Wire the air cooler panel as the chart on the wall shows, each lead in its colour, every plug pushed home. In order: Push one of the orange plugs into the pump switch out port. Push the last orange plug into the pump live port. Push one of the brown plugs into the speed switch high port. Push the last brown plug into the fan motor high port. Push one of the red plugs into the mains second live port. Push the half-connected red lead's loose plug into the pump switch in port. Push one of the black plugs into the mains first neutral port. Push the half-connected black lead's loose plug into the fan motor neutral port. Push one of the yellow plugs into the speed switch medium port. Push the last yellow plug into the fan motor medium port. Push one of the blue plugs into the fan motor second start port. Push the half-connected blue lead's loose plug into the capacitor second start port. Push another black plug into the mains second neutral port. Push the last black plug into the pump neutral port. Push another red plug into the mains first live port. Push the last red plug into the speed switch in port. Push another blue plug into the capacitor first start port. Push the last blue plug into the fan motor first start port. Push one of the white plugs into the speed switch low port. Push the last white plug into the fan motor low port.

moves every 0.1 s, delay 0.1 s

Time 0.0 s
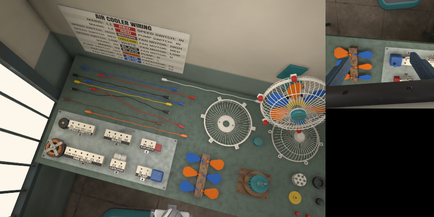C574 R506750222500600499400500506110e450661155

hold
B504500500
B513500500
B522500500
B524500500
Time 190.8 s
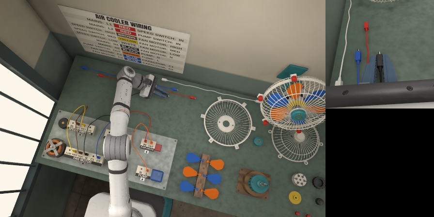C574 R502804356580557480472506404011e456740281

R495475487515505509500
R493477481515506510500
R492481477515506510500
R491483476514506510500
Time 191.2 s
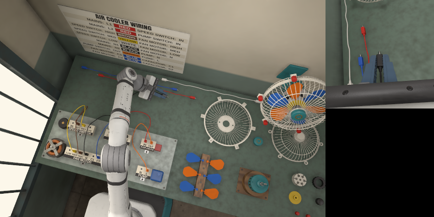C574 R500795350570570488463522410011e458726270

R491483476514507510500
R491484476514508510500
R492485476514508510500
R492485477513508510500
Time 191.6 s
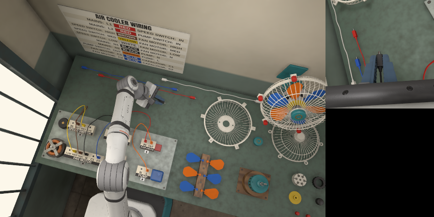C574 R497788340559581497451533419011e459714255

R492485478513508509500
R492485478513508509500
R492485478513508509500
R493485478513509509500
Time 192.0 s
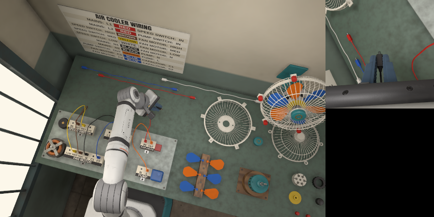C574 R494783332550587506440539431011e460705240

R493487480513509509500
R495492487
R498497495503502502500
hold
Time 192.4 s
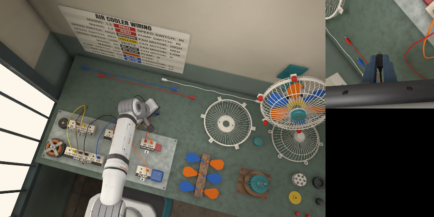C574 R492778324540590516428542445011e460700227

hold
hold
B495500500
B484500500
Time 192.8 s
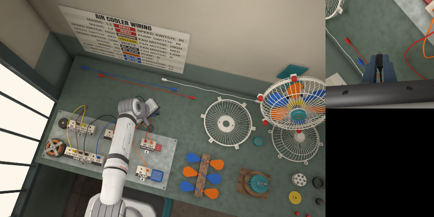C574 R491778324540590516428542445011e460700226

R500498498 B471500500
B460500500
B452500501
B448500501
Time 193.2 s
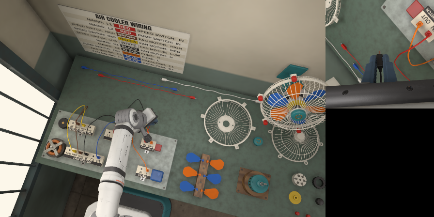C574 R489778314540590515428542445011e457700216

B448500501
B452500501
B460500501
B471500501
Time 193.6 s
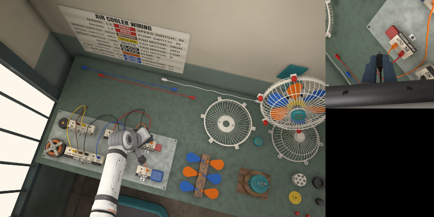C574 R484778292541590516428542445011e453700196

B485500501
hold
hold
hold
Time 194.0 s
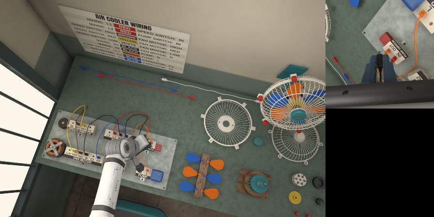C574 R483778287540590515428542445011e451700189

hold
hold
B500500500
R498500495502502502500
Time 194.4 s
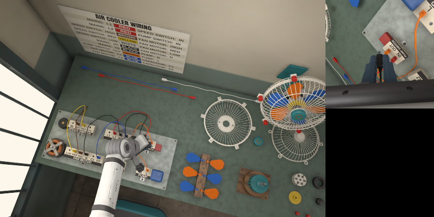C574 R483778287541590515428542445011e451700189

R495500485507505506500
R492500476511508509500
R491500473513510511500
R491501474513511511500
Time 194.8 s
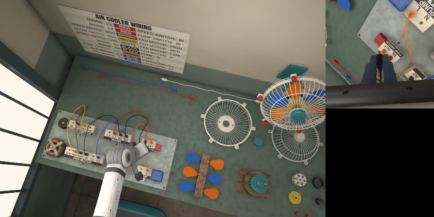C574 R481778280534591522420541455011e451698181

R491501475512511511500
R491500474512511510500
R491500474512511510500
R492501475512512510500
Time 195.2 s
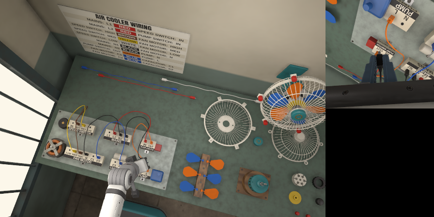C574 R478779271526591532410535473011e449696165

R492501476512512510500
R492501476512511510500
R492503476511511510500
R493509481510512510500
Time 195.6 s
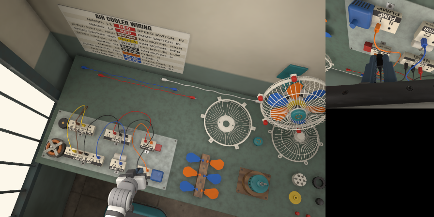C574 R474779260518587546403523496011e446697150

R497518491507514511500
R499525498505514512500
R501529501504514512500
R501529501503511509500
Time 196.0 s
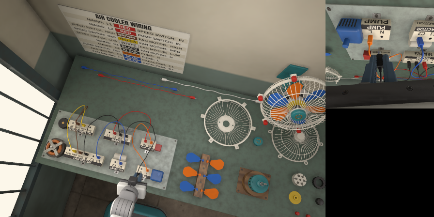C574 R473787256514585551402506516011e444697145

R500528501
R500522501
R500511500500500500500
hold
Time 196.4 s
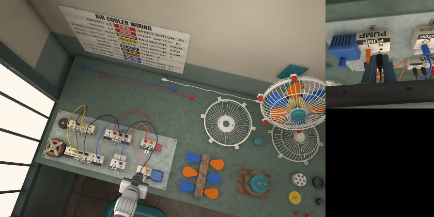C574 R473797257513585551403500523011e446696151

hold
hold
R499501501
R498507502
R497513503
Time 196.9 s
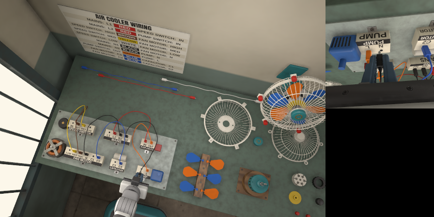C574 R473797256513585551403500523011e446696152

R499512506
R501507508
R503503511
R503502512
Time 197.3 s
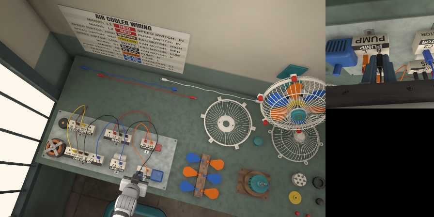C574 R472802259513585551403500523011e447696157

R503501509
R502502505
R501505502
R500509501
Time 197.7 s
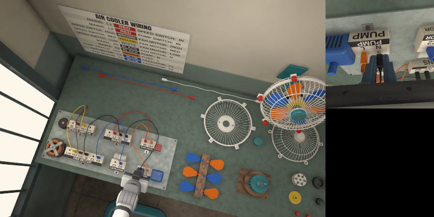C574 R473802262512585551403500523011e448696161

R500512500
R500514500
R500512500
R500511500
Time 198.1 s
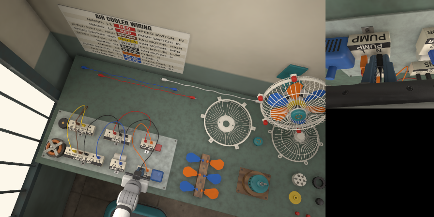C574 R473805262513584552403500523011e449696163

hold
hold
R500506500
R500501500
R500499500
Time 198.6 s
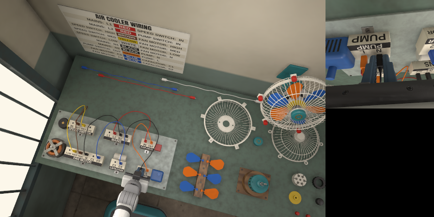C574 R473805262513584553403500523011e449696163

hold
R500498500
hold
hold
R500498500501500500510
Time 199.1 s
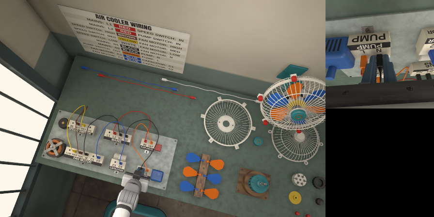C574 R474805263513585551403500523011e449696163

R500498500501500500507
hold
hold
hold
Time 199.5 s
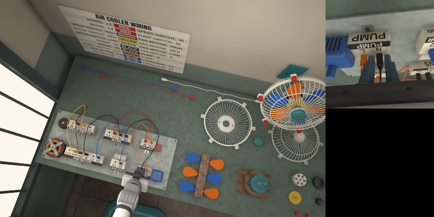C574 R474804263513585552403500523018e449696162

hold
R498493495500500500504
R496479488
R496468484500497498500
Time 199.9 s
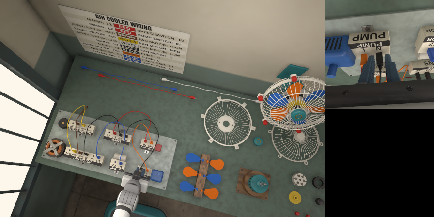C574 R473802262512585552403500523018e448696161

R497465486500492494500
R498467492499488490500
R499468498499486487500
R501471503499486486500
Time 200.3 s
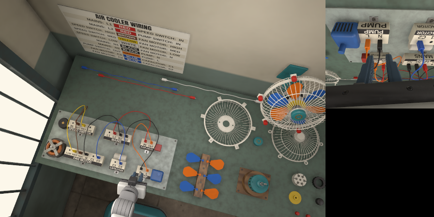C574 R472789257515584553401510512022e445697146

R504475506497486486500
R509482512495487486500
R515490519492488487500
R519497524490489487500
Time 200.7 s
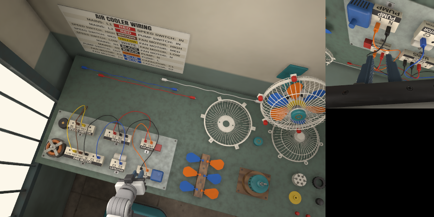C574 R474779260521583553405529492022e445697144

R520499526489489487500
R520499525489489487500
R520499526489489487500
R520499526489489487500
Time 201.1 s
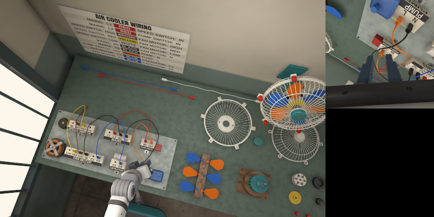C574 R482779270528586543414543472022e448696158

R519499526489489487500
R519499525489489487500
R520499526489489487500
R516499520491492490500
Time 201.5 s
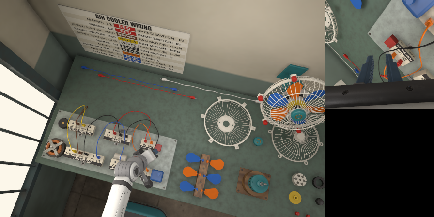C574 R490778281538586535429551452022e451697173

R508500511495496494500
R502499502499499498500
hold
hold
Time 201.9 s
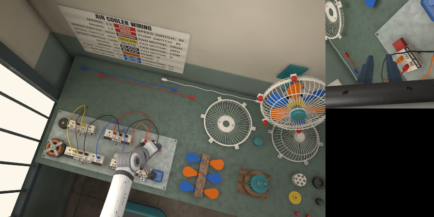C574 R493778285542585532436553444022e452698181

B502500500
B510500500
B520500500
B530500500
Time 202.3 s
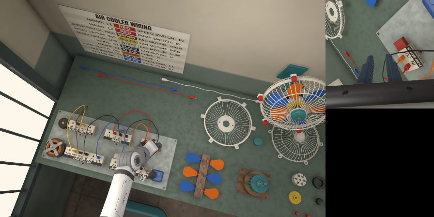C574 R494778287542585532436553445022e452698182

B538500499
B545500499
B549500499
B550500499
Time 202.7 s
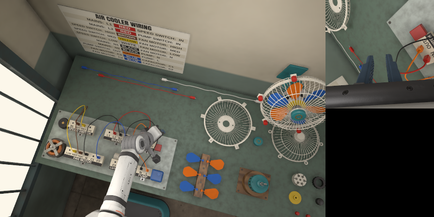C574 R497778301542585532436553445022e456698196

B548500499
B544500499
B537500499
B528500499
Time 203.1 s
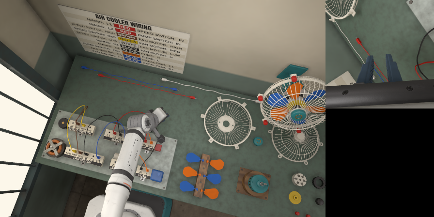C574 R502778322542585532436553445022e460698215

B517500499
R499499499
hold
hold
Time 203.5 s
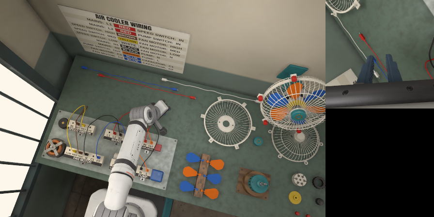C574 R503778327542585532436553445022e462698222

hold
hold
hold
R505505507494497496500 B500500500
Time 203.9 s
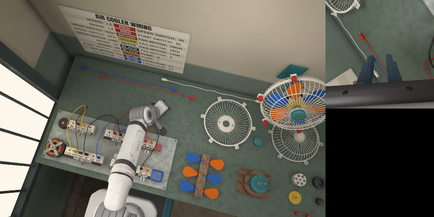C574 R503778327542585532436553445022e462698223

R511509515489493492500
R514513520486491489500
R515512519486492489500
R514511518486492489500
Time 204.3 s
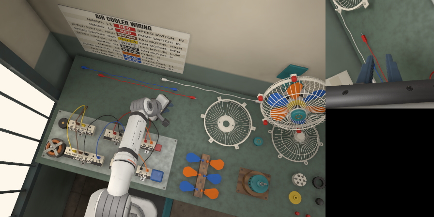C574 R507782333549584524447550432022e463700231

R515512520485492489500
R514512519485492489500
R514512519486492489500
R515512519486493489500
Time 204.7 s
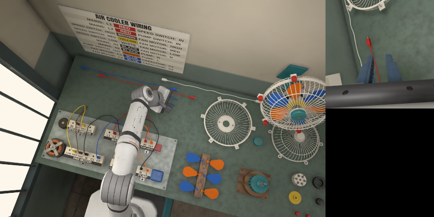C574 R513786341560579513463541417022e465706246

R515512520486493489500
R515513520485494489500
R515514520485494488500
R515515518485494488500
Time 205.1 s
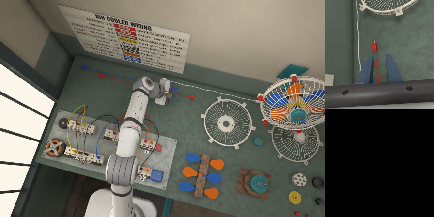C574 R519791349571571503477528407022e466714260

R514517515485494489500
R513519511484495490500
R511521508484496491500
R509523505488497493500
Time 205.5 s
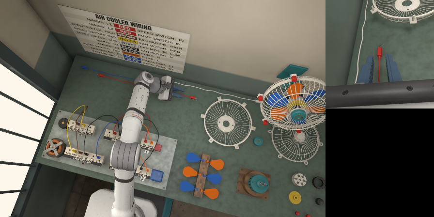C574 R524798355580560496486512402022e467725273

R508521501492498495500
R505513499
hold
R500500500500500500500
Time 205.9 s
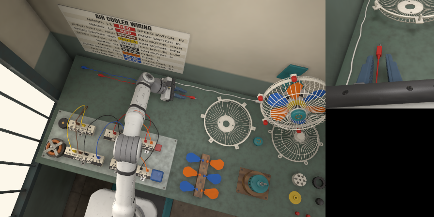C574 R527806356584553491490500401022e468732279

hold
R502500500500501500500
R510502499500504500500
R519506498500507500500
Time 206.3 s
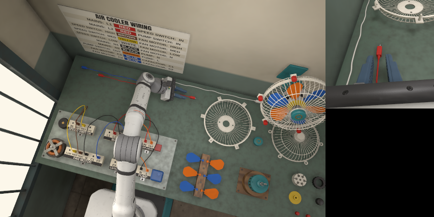C574 R527806356584553490489500401022e468732280

R522509498500509500500
R519509497500508500500
R514509498500505500500
R510509499
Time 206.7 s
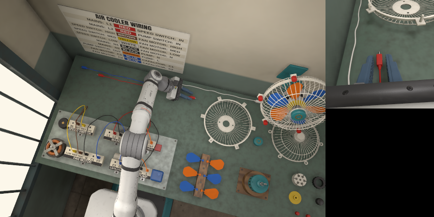C574 R535809355583553481478500403022e472738283

R505509499
R502508499
hold
hold
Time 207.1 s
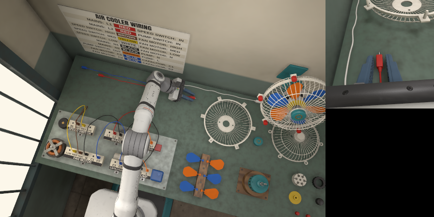C574 R537812355583553480477500403022e474740285

R500501500500500500478
hold
hold
R500501501
hold
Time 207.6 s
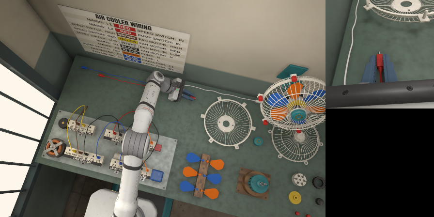C574 R537812355583553480477500403011e474740285

hold
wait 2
R500486500501500500500
R500471500503501500500
R499462499509503500500
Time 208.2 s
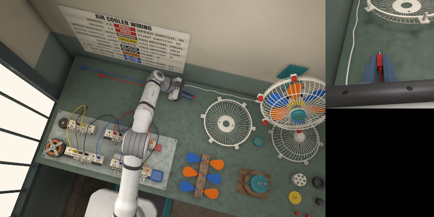C574 R537809355583553480477500403011e474740285

R497466498515504500500
R493468497518505500500
R489468495519505501500
R486468493519505502500
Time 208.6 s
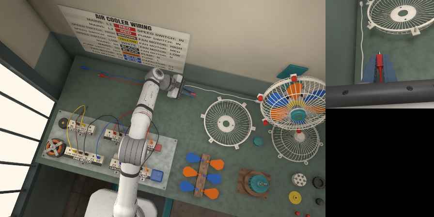C574 R535796354581557487471520406011e472731278

R485469492519505502500
R481471490519505502500
R476474488518505503500
R468481484518505504500
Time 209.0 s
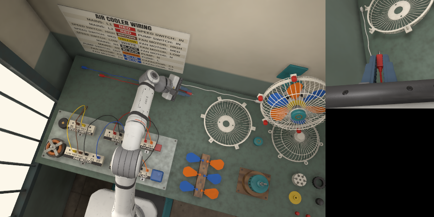C574 R529784351579561498464543417011e469720267

R461488481518505506500
R457495478518505507500
R456497477517505508500
R456500477517505509500
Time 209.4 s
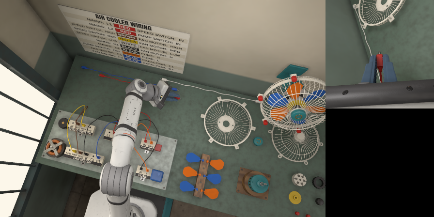C574 R513779342574567509455559433011e463709252

R456500478517505509500
R457500478516505509500
R457499479516506510500
R458500479516506511500
